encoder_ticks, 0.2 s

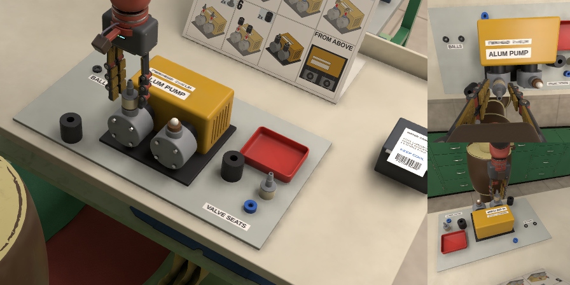R joints 6 4 39 105 -1 32 -9, 482 -51 954, -1 -1 -100, 5 -100 1, 46. Torso joints 270. Camera -322 -680 1880, 61 33 -72, 55 -83 9
2120,2093,2486,3247,2040,2415,1949,46,270

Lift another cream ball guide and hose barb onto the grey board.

2120,2096,2488,3245,2041,2412,1948,46,270
